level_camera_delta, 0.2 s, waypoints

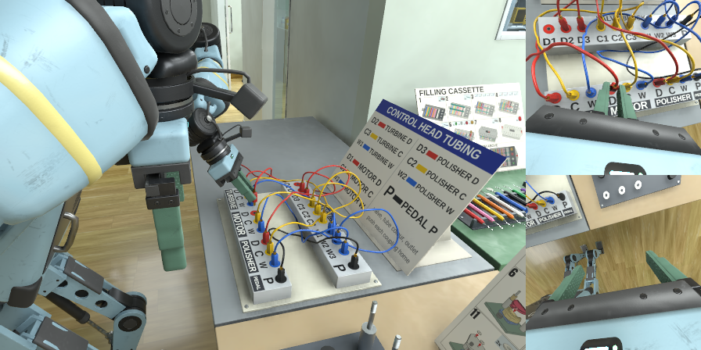R -94 214 299, 0 100 0, 22 0 -98, 110. L -26 429 711, 59 80 -7, -11 0 -99, 14. Base. Camera 525, 0 47 88, 100 -1 0

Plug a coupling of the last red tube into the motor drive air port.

R500499500 L500513499500500500486 B500500500
